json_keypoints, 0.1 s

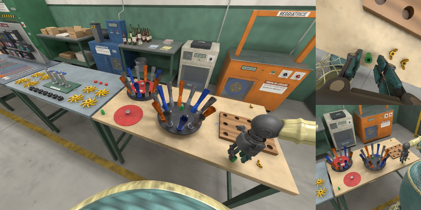R 491 -279 61, 0 0 -100, 2 -100 0, 42. Base. Camera 130 23 627, 72 21 -67, 28 -96 0
{"arm": {"points": [491.6, -279.1, 180.9, 490.9, -247.8, 61.0, 492.0, -310.0, 60.9]}, "base": [0.0, 0.0, 0.000]}

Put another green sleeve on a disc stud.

{"arm": {"points": [491.9, -279.0, 170.5, 491.3, -247.6, 50.6, 492.4, -309.9, 50.5]}, "base": [0.1, 0.0, 0.000]}
